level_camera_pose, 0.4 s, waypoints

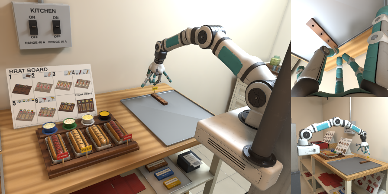R 103 558 1367, -10 98 15, -53 -18 83, 15, tips 0 -15 147, 112 -36 130, 9 13 146, -9 12 147, -112 -36 129. Base. Camera 688, 4 44 90, 100 -9 0
R526640592490598515447482583015t500500500i500500500m500500500r500500500l500500500 B500500500

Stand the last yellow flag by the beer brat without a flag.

R530643602489598516447481583015i502499498
